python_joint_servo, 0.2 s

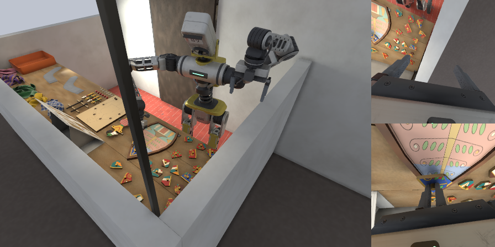R joints 91 58 -124 114 -131 46 -115, 453 -251 79, 42 8 -90, -17 99 0, 11. L joints -13 138 35 80 136 -108 19, 376 338 540, 0 0 -100, 0 100 0, 110. Torso joints 469. Base. Camera 1062 454 960, -65 -37 -66, -49 87 -1
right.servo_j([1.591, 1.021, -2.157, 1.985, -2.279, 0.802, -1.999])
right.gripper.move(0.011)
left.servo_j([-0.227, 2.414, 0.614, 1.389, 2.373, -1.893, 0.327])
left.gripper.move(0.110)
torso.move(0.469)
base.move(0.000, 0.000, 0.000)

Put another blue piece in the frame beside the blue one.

right.servo_j([1.565, 1.032, -2.165, 1.978, -2.311, 0.783, -1.991])
right.gripper.move(0.000)
